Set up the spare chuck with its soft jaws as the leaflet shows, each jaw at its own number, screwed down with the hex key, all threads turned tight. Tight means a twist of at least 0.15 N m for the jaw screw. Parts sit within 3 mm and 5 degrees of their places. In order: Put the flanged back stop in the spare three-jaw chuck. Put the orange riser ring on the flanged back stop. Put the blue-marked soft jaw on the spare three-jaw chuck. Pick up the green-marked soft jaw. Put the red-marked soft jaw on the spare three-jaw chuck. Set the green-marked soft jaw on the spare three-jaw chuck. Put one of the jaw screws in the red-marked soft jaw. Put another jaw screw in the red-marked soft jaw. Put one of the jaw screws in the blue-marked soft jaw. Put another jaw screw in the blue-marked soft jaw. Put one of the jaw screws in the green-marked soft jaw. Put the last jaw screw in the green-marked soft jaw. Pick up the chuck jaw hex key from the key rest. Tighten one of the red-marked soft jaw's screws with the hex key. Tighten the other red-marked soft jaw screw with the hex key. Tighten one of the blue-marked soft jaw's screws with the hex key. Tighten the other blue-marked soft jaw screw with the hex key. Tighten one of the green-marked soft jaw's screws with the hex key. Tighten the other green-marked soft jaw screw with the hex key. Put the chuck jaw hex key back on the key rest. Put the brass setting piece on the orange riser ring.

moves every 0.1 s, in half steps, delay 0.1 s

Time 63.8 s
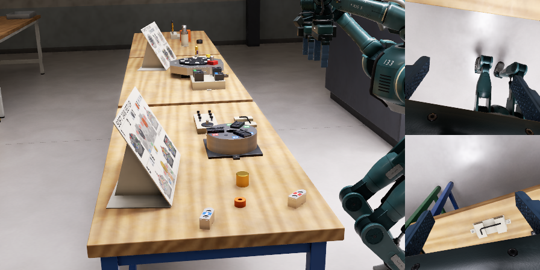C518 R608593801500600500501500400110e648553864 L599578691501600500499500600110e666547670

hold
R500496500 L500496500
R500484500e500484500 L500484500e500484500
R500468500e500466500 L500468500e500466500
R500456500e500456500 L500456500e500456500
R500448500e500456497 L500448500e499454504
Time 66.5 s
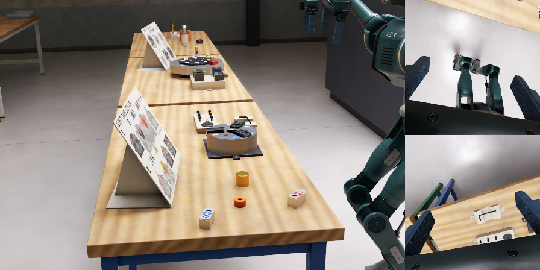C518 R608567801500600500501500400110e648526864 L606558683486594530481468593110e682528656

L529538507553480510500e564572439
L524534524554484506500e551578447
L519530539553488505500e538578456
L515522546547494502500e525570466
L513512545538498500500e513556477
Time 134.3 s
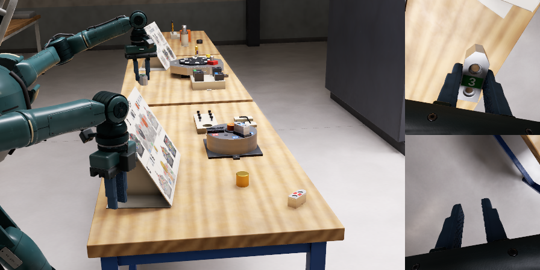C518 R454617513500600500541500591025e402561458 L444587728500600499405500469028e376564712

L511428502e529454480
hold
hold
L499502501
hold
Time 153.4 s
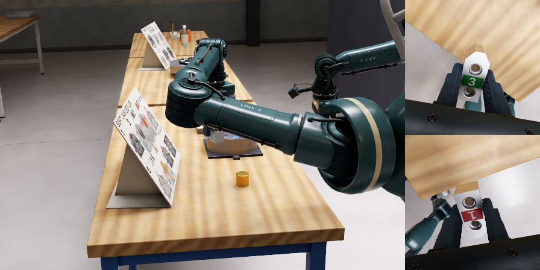C518 R587618609500600499499501600028e659550598 L510601578500600500583500556028e499560506

B500463527
B501464526
B501465526
B500467525
B500468523
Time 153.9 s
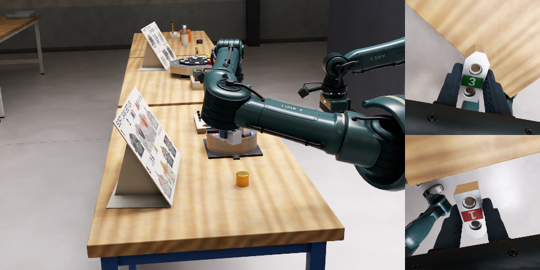C518 R593618611500600499489501599028e667550608 L520601573500600500577500564028e516560500

B500471521
B501473519
B500476518
B500478516
B500481514
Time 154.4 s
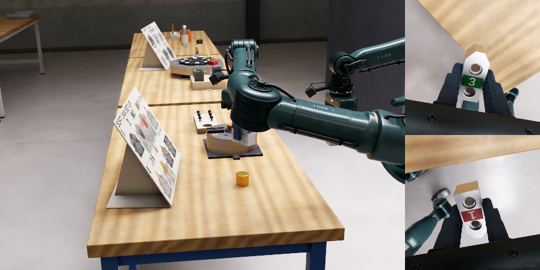C518 R598618614500600499482501598028e672550616 L528601571500600500572500569028e530560498

B500485511
B500488508
B500491506
B500495504
hold
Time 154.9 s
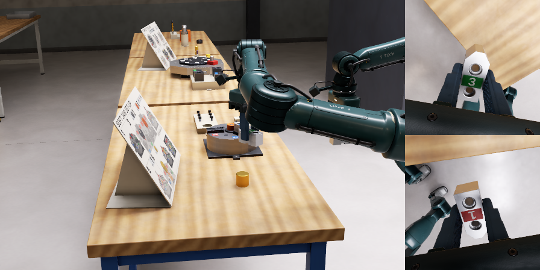C518 R600618615500600499479501598028e674550619 L531601570499600500571501571028e535560497

B501499501
B502497502
B504495504
L501498501 B505493506
B506491508
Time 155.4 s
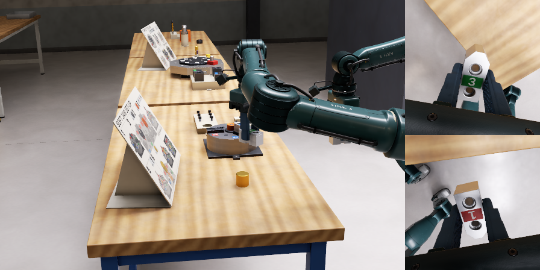C518 R599618616500600499478501598028e673550622 L531601571500600500570500572028e536560498

B508489509
B510487511
B511486513
B512484514
R500498500 B513482515
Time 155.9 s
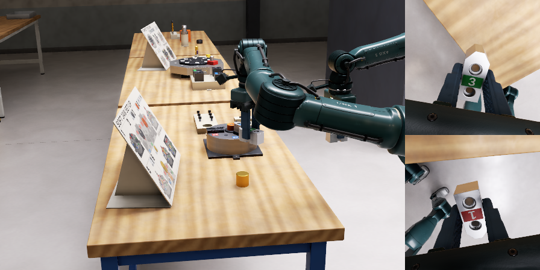C518 R598618622500600499474501597028e672550630 L531601573500600500567500575028e540560500

B515480517
B516479518
B517478519
B518476521
B520474523
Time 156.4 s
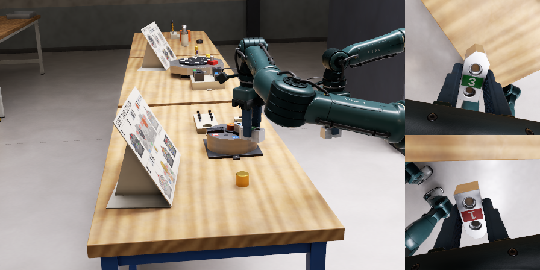C518 R595618631500600499467501594028e668550644 L532601578500600500561500579028e546560506

B521473524
B522472525
B523470525
B524469527
B525468528
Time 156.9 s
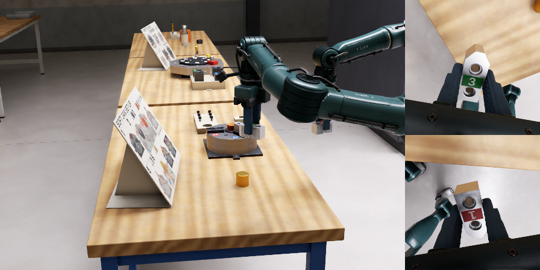C518 R590618644500600499457501590028e662550663 L533601584500600500552500585028e554560513

B526467529
B527466530
B527465531
B528464531
B528464532
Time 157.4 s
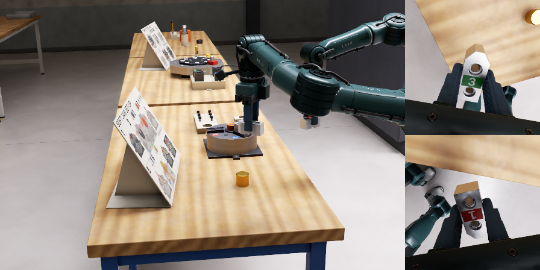C518 R583618656500600499448501585028e652550685 L533601591500600500543500590028e562560523

B529463533
B530462533
B530461533
B530461534
B531461534
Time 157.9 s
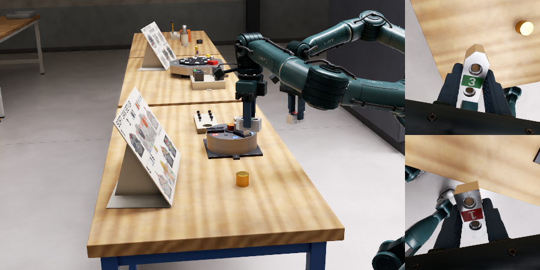C518 R573618671500600499437501577028e638550707 L532601599500600500530500595028e569560535

B531461534
B531461535
B531461535
B531461534
B531461534
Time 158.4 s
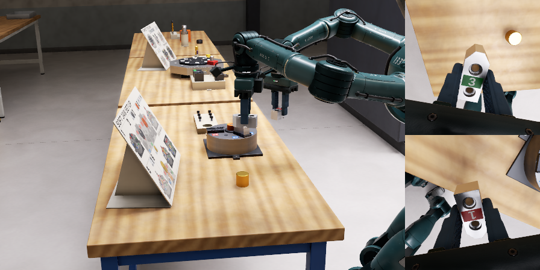C518 R560618684500600500427501568028e620550728 L529601607500600500517500599028e575560549

B531461534
B530461534
B530461534
B530462533
B529463533
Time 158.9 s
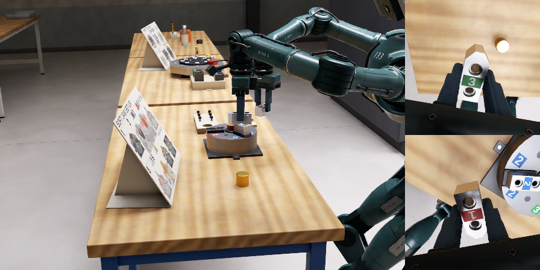C518 R547618694500600500419501558028e601550746 L526601615500600500504500600028e579560562

B528464532
B528465531
B528465531
B527466530
B526466529
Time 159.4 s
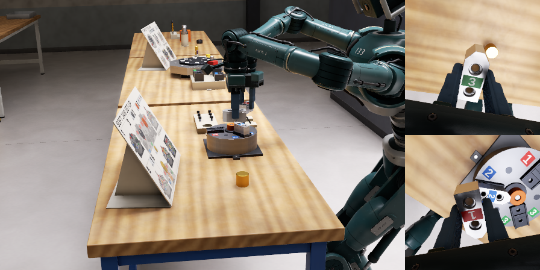C518 R534618702501600500412501548028e581550760 L522601621500600500492500600028e581560575

B525468528
B524469527
B523470526
B522472525
B521473524
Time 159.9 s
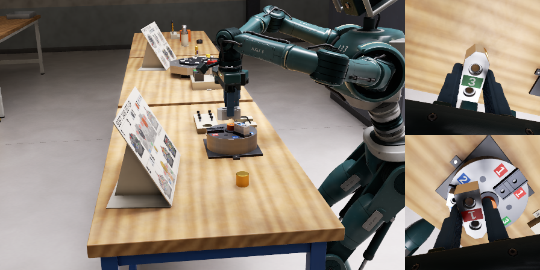C518 R522618708501600500408501539028e562550770 L519601626500600500482500598028e582560587

B519474523
B518476521
B517477519
B517479518
B515481517
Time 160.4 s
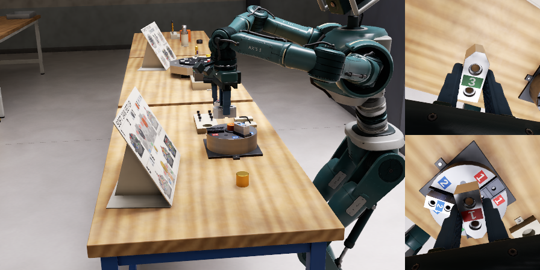C518 R513618711501600500405501533028e548550777 L516601629500600500475500597028e582560595

B513482516
B512484514
B511486512
B510487511
B508489509
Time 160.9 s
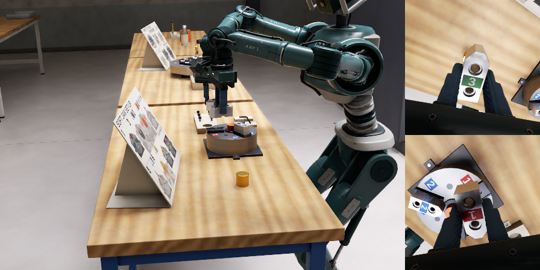C518 R506618713501600500404501527028e538550781 L514601631500600500470500595028e581560601

B506491508
B505493506
B504495504
B502497502
hold
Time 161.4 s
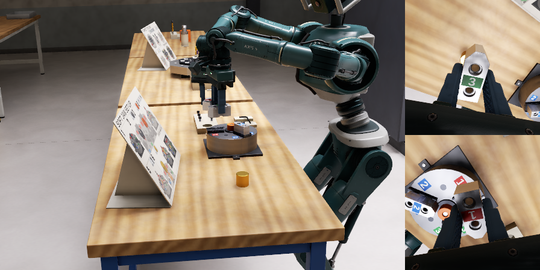C518 R504618714501600500403501526028e534550782 L513601632500600499469500595028e581560603

hold
hold
hold
R507506507500536500500
R515514511500572500500
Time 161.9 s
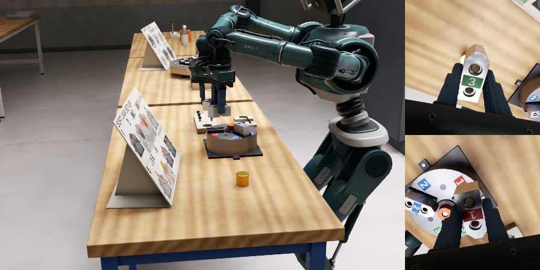C518 R505619715501600500407501536028e534549783 L513601632500600500469500595028e581560603

R518516513500586500500
R518516513501586501500
R518518513501586501500e510478504
R515518513500584500500e510478501
R513520512500574500500
